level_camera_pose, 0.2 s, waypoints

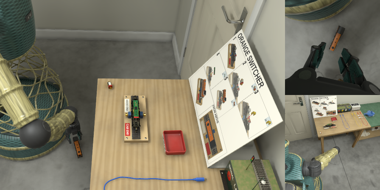R -311 1539 1017, -1 100 0, 89 1 46, 50. Camera 1715, 5 74 67, 100 -7 0
R422885504499600500589501546050

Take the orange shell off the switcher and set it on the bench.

R422896510499600500593501536051
